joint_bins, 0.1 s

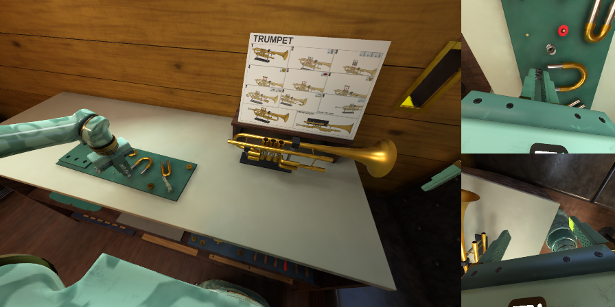R joints 90 79 -66 125 -130 133 -122, 361 -360 240, -1 0 -100, -87 -50 1, 110. L joints 79 84 -93 103 -121 84 -116, 382 486 39, -1 1 -100, 93 -37 -1, 12. Torso joints 331. Base. Head 15 48. Camera 145 20 525, 65 17 -74, 26 -97 0

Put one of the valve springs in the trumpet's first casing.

128 128 128 128 128 128 128 255 132 128 132 133 125 138 129 19 128 128 128 128 128 128
